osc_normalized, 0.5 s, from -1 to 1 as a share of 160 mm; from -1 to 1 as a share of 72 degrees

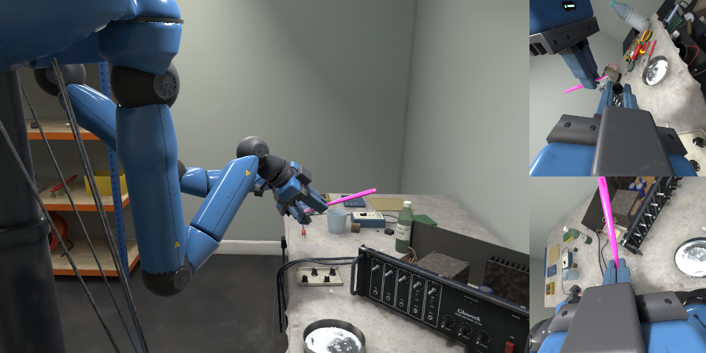R 499 -262 1021, 68 -35 -64, -68 -63 -37, 6. L 498 -211 979, -40 -90 -18, -19 27 -94, 18. Base. Camera -277 -909 1393, 65 71 -28, 74 -67 0

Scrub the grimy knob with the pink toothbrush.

[-0.060, -0.026, -0.067, 0.170, -0.122, 0.113, 1.00, -0.004, -0.002, 0.002, 0.207, 0.465, 0.092, 1.00, 0.000, 0.000, 0.000]
